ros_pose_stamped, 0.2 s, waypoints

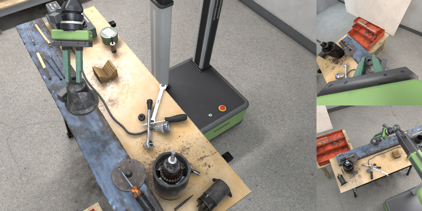R 222 -768 272, 54 -39 -75, -58 -81 0, 22. Camera 842 -859 916, -49 32 -81, 54 84 0
pose: {position: {x: 0.2218, y: -0.7675, z: 0.2723}, orientation: {x: 0.889, y: -0.287, z: 0.340, w: 0.108}}
gripper: {position: 0.0224}

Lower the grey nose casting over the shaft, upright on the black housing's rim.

pose: {position: {x: 0.2217, y: -0.7676, z: 0.3006}, orientation: {x: 0.889, y: -0.287, z: 0.339, w: 0.108}}
gripper: {position: 0.0003}
